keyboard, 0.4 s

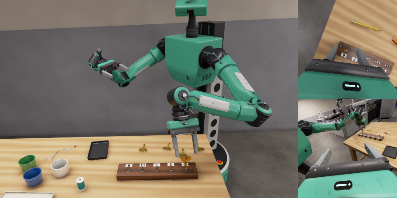R -182 357 1163, 74 19 -64, -66 6 -75, 110. L 117 518 655, 10 89 -44, -98 1 -20, 62. Camera 626, -2 41 91, 100 4 0

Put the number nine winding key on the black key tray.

L> f18 w1 k1 e2
